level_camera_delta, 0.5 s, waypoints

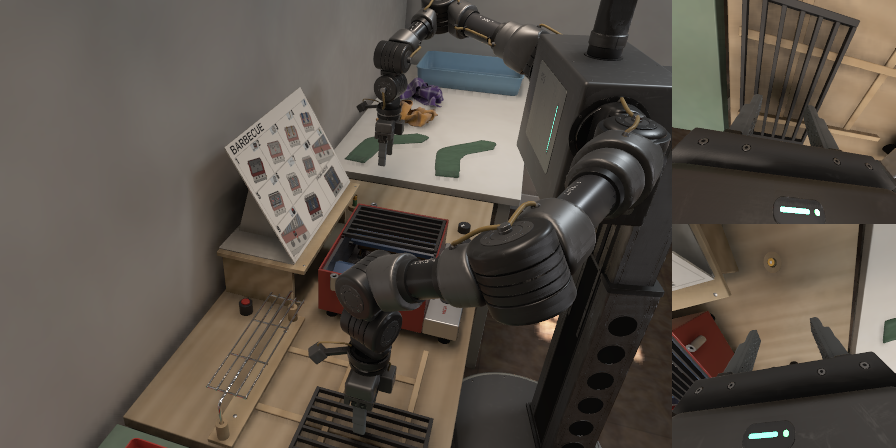R 155 667 1428, 0 100 0, 32 0 95, 70. L 64 777 619, 0 100 0, 32 0 95, 59. Base. Camera 859, 1 53 85, 100 -2 0

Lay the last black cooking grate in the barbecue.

R500500500500500500500 L501565499500499500500 B500500500
